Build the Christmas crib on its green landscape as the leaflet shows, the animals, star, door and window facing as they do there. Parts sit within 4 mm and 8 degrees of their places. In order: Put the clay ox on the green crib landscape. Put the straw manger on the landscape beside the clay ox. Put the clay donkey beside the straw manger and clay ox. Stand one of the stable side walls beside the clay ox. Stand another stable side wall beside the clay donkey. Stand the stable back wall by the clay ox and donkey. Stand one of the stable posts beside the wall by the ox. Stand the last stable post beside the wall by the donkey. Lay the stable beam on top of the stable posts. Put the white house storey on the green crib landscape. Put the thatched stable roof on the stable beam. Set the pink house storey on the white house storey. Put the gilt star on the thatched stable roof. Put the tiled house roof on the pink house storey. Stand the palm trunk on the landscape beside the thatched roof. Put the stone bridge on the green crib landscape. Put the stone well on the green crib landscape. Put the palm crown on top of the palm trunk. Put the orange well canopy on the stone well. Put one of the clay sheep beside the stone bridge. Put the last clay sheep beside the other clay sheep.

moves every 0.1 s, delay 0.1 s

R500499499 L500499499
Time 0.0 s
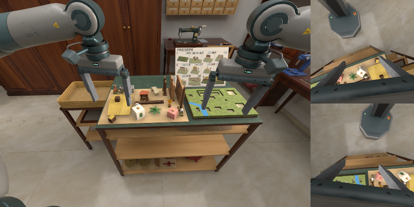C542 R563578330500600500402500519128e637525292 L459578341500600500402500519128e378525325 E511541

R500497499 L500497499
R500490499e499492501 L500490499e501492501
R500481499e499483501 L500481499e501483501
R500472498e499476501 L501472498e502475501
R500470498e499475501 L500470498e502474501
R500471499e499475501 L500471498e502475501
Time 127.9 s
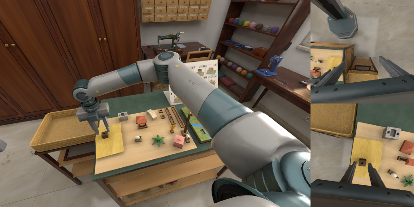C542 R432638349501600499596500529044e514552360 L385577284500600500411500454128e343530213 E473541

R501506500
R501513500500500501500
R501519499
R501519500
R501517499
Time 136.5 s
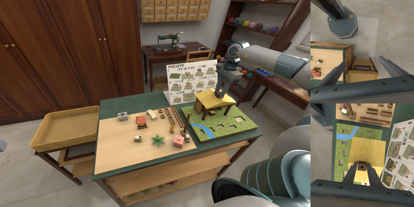C542 R597614399500600500475500597037e638551325 L384577284500600500411500454128e342530213 E473541

R480461482500491500500
R467471470500486499500
R457484461500482499527
R450494455500479500500
R448498453500477500500
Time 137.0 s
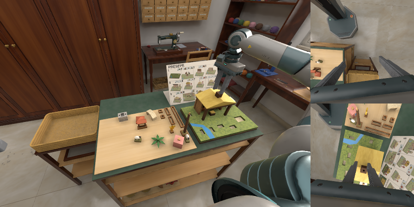C542 R585602389501600501457500590054e639550324 L384577284500600500411500454128e342530214 E473541

R447500453499477500500
R447500453499477500500e490492511
R447501453499477501500
R448501452499477501500
R448508453499478501500
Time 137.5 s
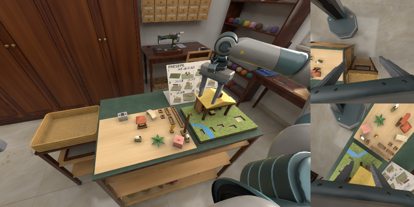C542 R563602369501600501429500571064e635547329 L384577284500600500411500454128e342530214 E473541

R450517455499479500500
R454529458499480501500
R458539462499482501500
R464548467499484501500
R470555472499487501500e473513524
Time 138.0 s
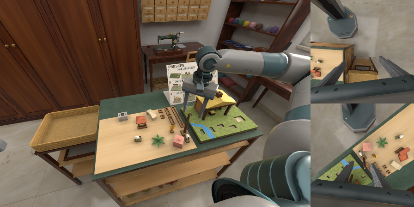C542 R543612352501600501411500546064e625548340 L384577284500600500411500454128e342530214 E473541

R477560478499490501500e478517520
R483561483499493501500e481520517
R490553489500495501500
R495542494
R498525497
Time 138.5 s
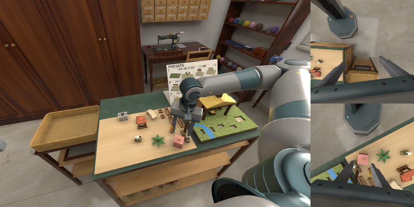C542 R534637344501600501406501534064e617555347 L384577284500600500411500454128e342530214 E473541

hold
hold
hold
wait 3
R501500500
hold
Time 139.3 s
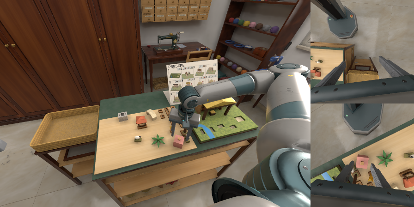C542 R534642344500600501406500534064e617557347 L384577284500600500411500454128e342530214 E473541

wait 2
R501509499
R501518499500501500500
R501526499
R500528499
R500525499
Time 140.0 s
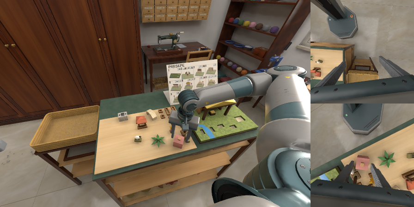C542 R534648344500600501406500535064e616561347 L384577284500600500411500454128e342530214 E473541

R500520499
R500511499
hold
hold
hold
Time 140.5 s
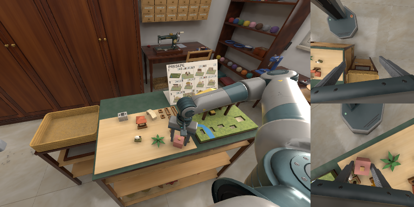C542 R534655344500600501406500535064e615563348 L384577284500600500411500454128e342530214 E473541

R501499500500500500474
hold
hold
R500499499
hold
hold
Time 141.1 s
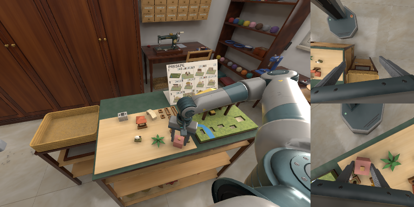C542 R534655344500600501406500535049e615563348 L384577284500600500411500454128e342530214 E473541

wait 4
R500487499
R501472500e502486499
R502454500500501500500e506477497
R503443501500502500500
R505435502500503500500
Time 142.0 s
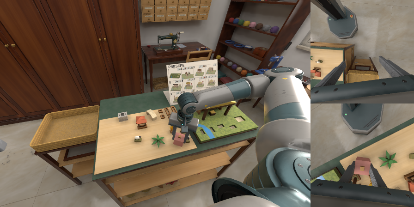C542 R534645344500600501406500535049e617557346 L384577284500600500411500454128e342530213 E473541

R507432504499505500500
R511432507499507500500
R514432509499509500500
R518434512500513499500e514478487
R522437515500516499500e514480486
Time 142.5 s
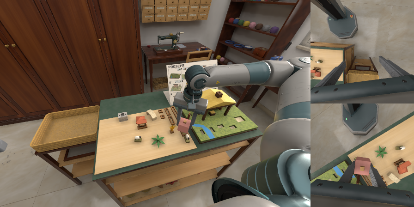C542 R538616347499600500410499544049e624547341 L384577284500600500411500454128e342530214 E473541

R527448519500519499500
R531462523500522499500
R533478524500524499500
R534490525500524500500
R534496525500524500500
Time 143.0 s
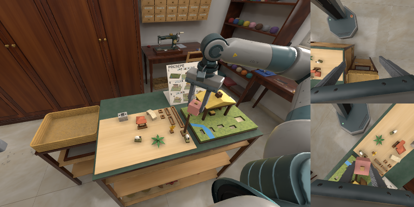C542 R550598357500600500428500569049e632545333 L384577284500600500411500454128e342530214 E473541

R534499525500524500500
R533499524501524499500
R534499524501524499500
R534499524501524499500
R534499524501524500500
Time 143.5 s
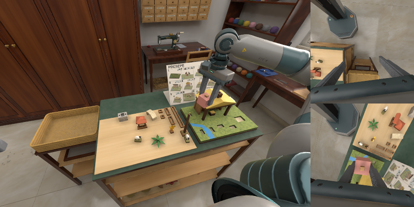C542 R565598368500600500458500591049e638548326 L384577284500600500411500454128e342530214 E473541

R533499524501524500500
R533499524500524499500
R533499524500524499500
R533499524500524499500
R533499524501524500500
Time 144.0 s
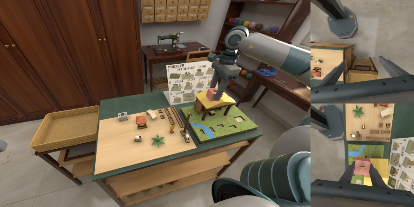C542 R579598379500600499493501600049e640550323 L384577284500600500411500454128e342530214 E473541

R534499524501524499500
R534499524501524499500
R533499524501523499500
R533500525501523499500
R533501524501524499500
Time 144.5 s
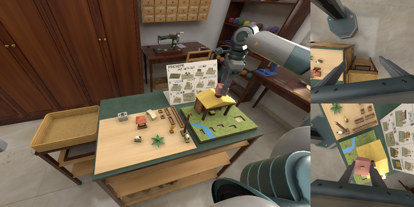C542 R594598390500600499529501596049e640550322 L384577284500600500411500454128e342530214 E473541

R533502524501524499500
R533504524501524500500
R533507524501524500500
R533509524501524499500e493496508
R533512524501524499500e492496509
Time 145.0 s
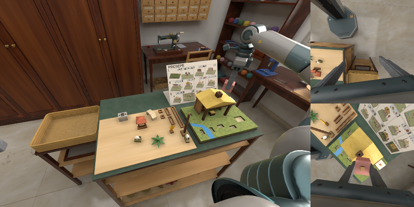C542 R609600401500600499562501579049e639550324 L384577284500600500411500454128e342530214 E473541

R532514524501524499500e491496512
R533519524501524499500
R533523524501523499500
R533530524501523499500
R532536524501523499500
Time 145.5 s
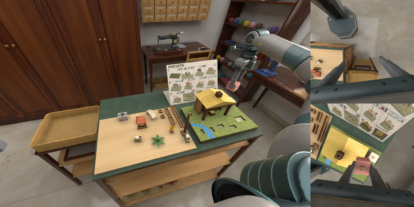C542 R623609412500600499586501552049e634549330 L384577284500600500411500454128e342530214 E473541

R529545522501521499500
R524551518501518499500
R516548512501512499500
R509540506501507500500
R503524502
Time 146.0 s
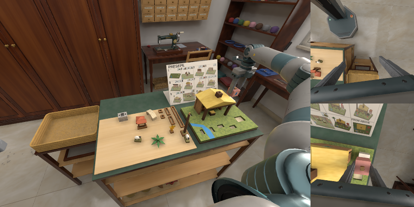C542 R634629421500600498596500527049e628554337 L384577284500600500411500454128e342530213 E473541

hold
hold
hold
hold
hold
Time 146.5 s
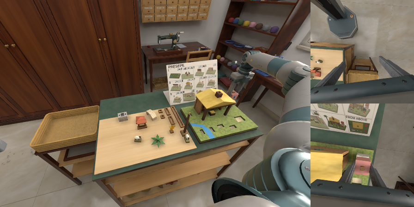C542 R635633421500600499597501525049e628555337 L384577284500600500411500454128e342530213 E473541

hold
R499498498
R498498498
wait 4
R500499498
hold
R500501498
R500502498
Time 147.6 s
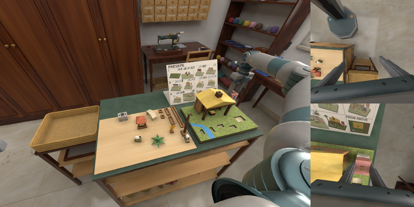C542 R634634421500600499597501525049e628555337 L384577284500600500411500454128e342530213 E473541

R500503498
R500503498
R499503499
R499503499
R499503499
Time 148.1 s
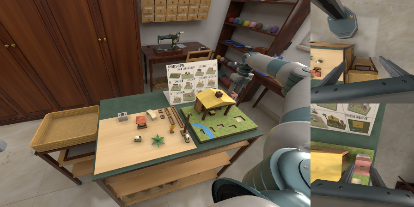C542 R634636421500600499597501525049e627556337 L384577284500600500411500454128e342530213 E473541

R500502499
R500501499
hold
R499499498
hold
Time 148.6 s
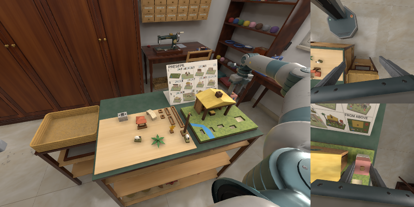C542 R634637421500600499597500525049e627556337 L384577284500600500411500454128e342530214 E473541

hold
R499499498500500500500
R499499498500500500510
R500499498500500500508
hold
hold
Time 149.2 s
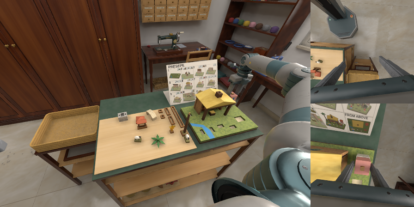C542 R634637421500600499597500525057e628556337 L384577284500600500411500454128e342530213 E473541

R499498499
hold
hold
R500488499
R500478498
R499469498
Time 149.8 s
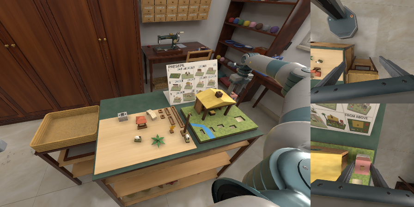C542 R634634421500600499597500525057e628555337 L384577284500600500411500454128e342530213 E473541

R498467497500499500500
R495466496500498500500
R492467494500497500465
R487468492500495500500
R483470490500493500500
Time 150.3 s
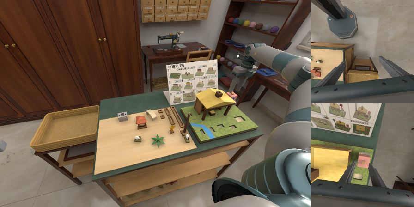C542 R632620419500600500596500529022e630552334 L384577284500600500411500454128e342530213 E473541

R478471487500491500500e506491493
R473472485500489500500
R465472481500486500500
R458473477499483500500
R452475473499480500500
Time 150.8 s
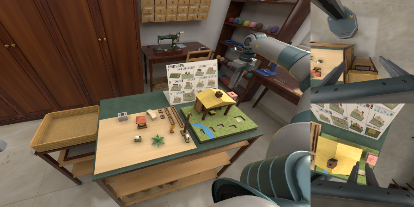C542 R619608413501600500589499546022e635549329 L384577284500600500411500454128e342530214 E473541

R447479471499478500500
R444483469499477501500
R443488468499476501500
R443492469499476501500
R443496469499476501500
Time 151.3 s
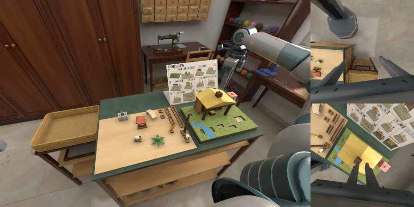C542 R596602401501600500568499573022e636549327 L384577284500600500411500454128e342530214 E473541

R443498469499477501500e494494506
R443499469499477501500
R443499469499476501500
R443499468499476501500
R442499469499476501500
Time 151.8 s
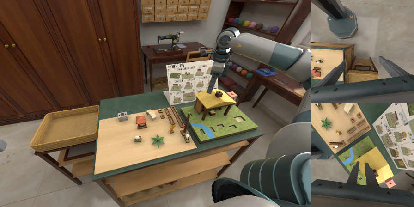C542 R572601388501600500538499592022e633547331 L384577284500600500411500454128e342530214 E473541

R443500469499477501500
R443500469499476501500
R443502469499476501500
R445509470499477501500e472494525
R449518472499479501500e472496524
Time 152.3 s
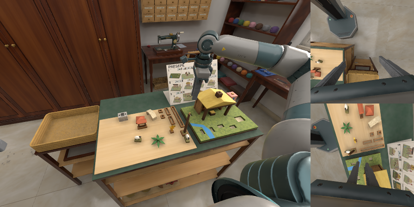C542 R547602375501600500504500600022e624544340 L384577284500600500411500454128e342530214 E473541

R457526476500482501500e474499521
R466530480500486501500
R474531484500489501500
R480531488500492501500
R484531491500493501500
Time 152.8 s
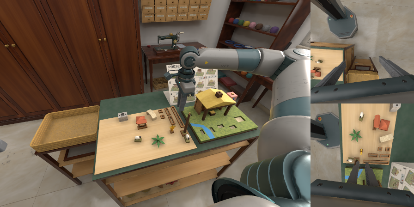C542 R532615367501600500482500598022e615546348 L384577284500600500411500454128e342530213 E473541

R487531492500494500500
R490531493500496500500
R492531494500497500500
R494532495500497501500
R495531497
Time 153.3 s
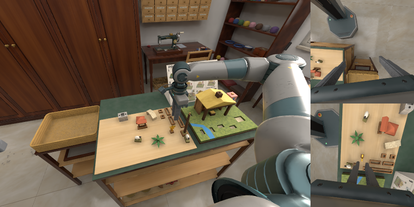C542 R528630364501600500476500597022e610552351 L384577284500600500411500454128e342530213 E473541

R497528498e494510505
R499524498500499500500e494507504
R500515499
R500507499
hold
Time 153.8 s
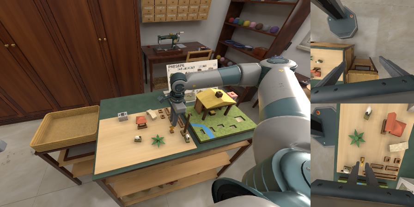C542 R527639364501600500474500597022e609554352 L384577284500600500411500454128e342530213 E473541

hold
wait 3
R502499499
hold
hold
hold
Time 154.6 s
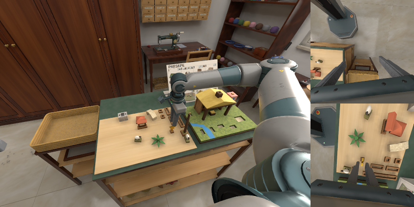C542 R527639364501600500474500597022e609554352 L384577284500600500411500454128e342530214 E473541

hold
R500508499
R500516499
R500523499
R500524499
R501521499
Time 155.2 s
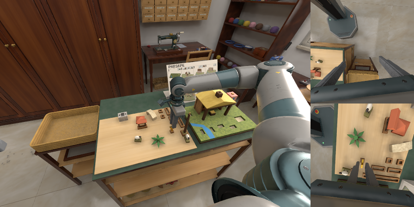C542 R527646364501600500474500597022e608557352 L384577284500600500411500454128e342530213 E473541

R501517499
hold
R500504499
hold
hold
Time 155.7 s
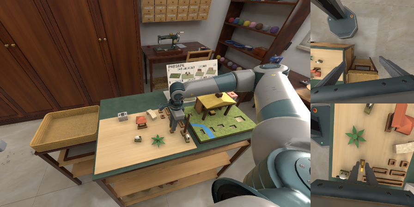C542 R527650364501600500474500597022e608560353 L384577284500600500411500454128e342530213 E473541

R501499499500501501478
hold
R501499499500500500500
hold
hold
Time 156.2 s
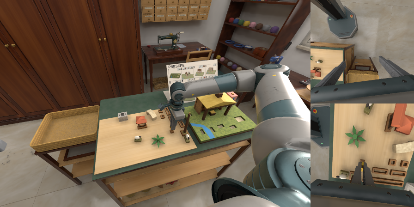C542 R527650364500600500474500597007e608560352 L384577284500600500411500454128e342530214 E473541

hold
R500487500
R501472500
R503455501e506480497 Le500500502
R505443502e508474495
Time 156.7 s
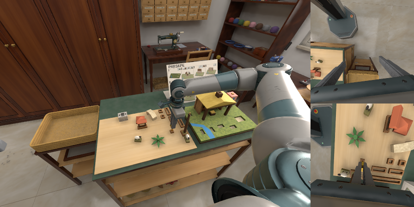C542 R527643364500600500474500597007e609556352 L384577284500600500411500454128e342530213 E473541

R509436503500500500500
R514434505
R520435508
R525437511
R531441515
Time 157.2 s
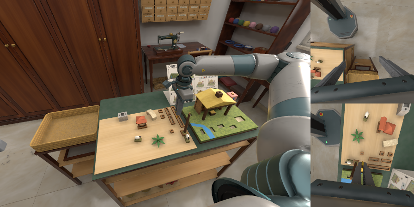C542 R534615367500600500474500597007e617546347 L384577284500600500411500454128e342530214 E473541

R537445517e519484483
R543452520
R549459522
R554469525
R558479527
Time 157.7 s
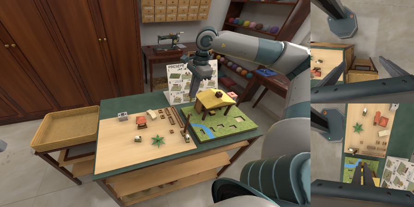C542 R553595377500600500474500597007e627543338 L384577284500600500411500454128e342530214 E473541

R560489529
R561496529
R562501529
R562504530
R561508529
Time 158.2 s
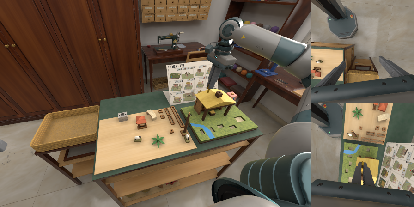C542 R579593390499600499474500597007e635547329 L384577284500600500411500454128e342530214 E473541

R558511528
R546515522
R532517515
R517512507
R507506503
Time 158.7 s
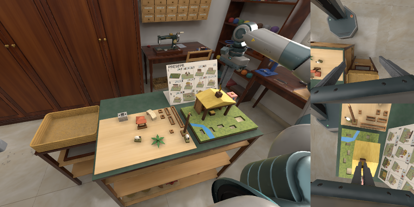C542 R597599399500600500474500597007e637549326 L384577284500600500411500454128e341530213 E473541

hold
hold
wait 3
R498498498
hold
hold
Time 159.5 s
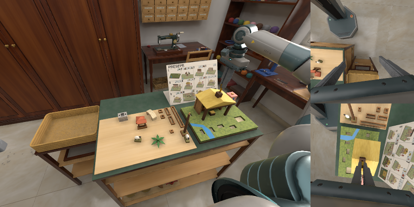C542 R597599399500600500474500597007e637549326 L384577284500600500411500454128e342530214 E473541

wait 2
R500499499
R500500499
R500501499
R500502499
R500503499
R500503498
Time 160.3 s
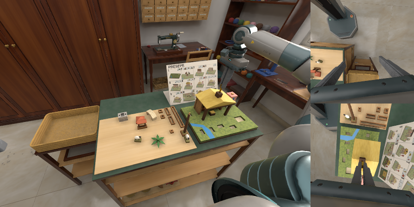C542 R597600400500600500474500597007e637550326 L384577284500600500411500454128e342530214 E473541

R500504498
R500505498
R500505499
R500505499
R500506499
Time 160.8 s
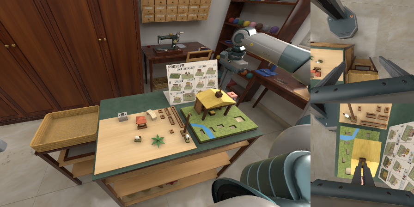C542 R597603399500600500474500597007e638550326 L384577284500600500411500454128e342530214 E473541

R500506499
R500504499
hold
hold
hold
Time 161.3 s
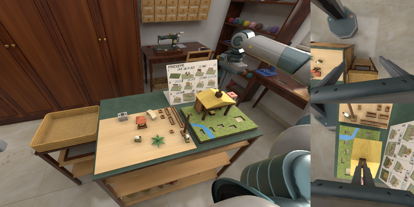C542 R598605400500600500474500597007e638550326 L384577284500600500411500454128e342530214 E473541

R499499498500500500510
R499499498500500500508
hold
hold
hold
hold
